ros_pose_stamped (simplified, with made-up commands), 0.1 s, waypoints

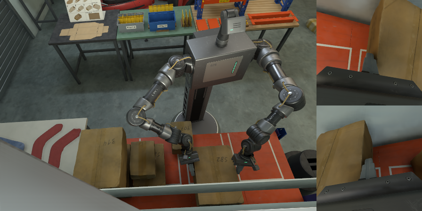R 603 -300 172, 79 5 -61, -3 -99 -12, 0. L 652 -45 173, 39 -25 -89, -25 -95 16, 0. Base. Camera 826 -486 1318, -54 7 -84, 21 98 -6
right_pose: {position: {x: 0.6027, y: -0.3001, z: 0.1719}, orientation: {x: -0.897, y: 0.040, z: -0.439, w: 0.047}}
right_gripper: {position: 0.0000}
left_pose: {position: {x: 0.6520, y: -0.0449, z: 0.1730}, orientation: {x: 0.965, y: -0.108, z: 0.212, w: 0.107}}
left_gripper: {position: 0.0000}
base: {forward: 0.0000, left: 0.0000, turn_left: 0.000}

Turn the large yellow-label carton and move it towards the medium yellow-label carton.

right_pose: {position: {x: 0.6006, y: -0.2888, z: 0.1202}, orientation: {x: -0.895, y: 0.024, z: -0.441, w: 0.069}}
left_pose: {position: {x: 0.6461, y: -0.0552, z: 0.1219}, orientation: {x: 0.963, y: -0.104, z: 0.214, w: 0.128}}
base: {forward: -0.0002, left: 0.0000, turn_left: 0.001}
